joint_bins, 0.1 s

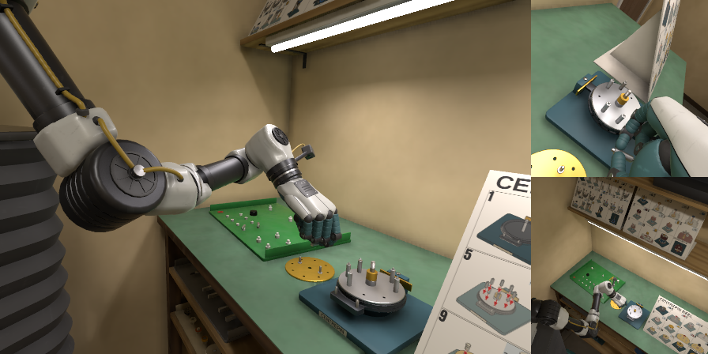R joints 8 29 87 -11 -101 107, 370 -535 85, 9 -8 -99, -37 -93 4, 0, tips 17 36 106, 19 53 108, 6 45 63, -10 43 56, -22 42 51. Torso joints 426. Base. Camera -167 -672 323, 89 42 -19, 44 -90 4

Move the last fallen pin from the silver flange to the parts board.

130 121 128 121 135 115 0 128 128 128 128 128 128 128 128 128 128 128 128 128 128 128 128 128 128 128
